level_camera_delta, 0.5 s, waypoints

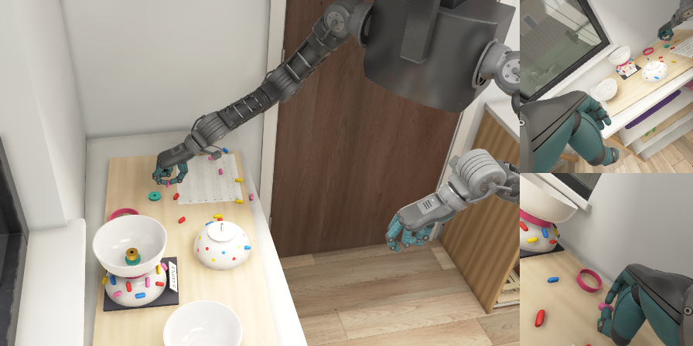R -230 1091 1275, -22 97 -7, -92 -23 -32, 1, tips 17 35 106, 18 57 108, 7 44 69, -10 41 61. L 360 870 852, 0 100 0, 98 0 20, 40, tips 15 -19 125, 23 -74 125, 6 -74 125, -10 -40 66. Base. Camera 1183, 3 63 78, 100 -4 0

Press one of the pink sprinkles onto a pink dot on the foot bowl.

R627482427493491521499t500503499i500498499m500500499r499500500 L500500500500500500499t500500499i500500500m500500500r500500500 B500500500
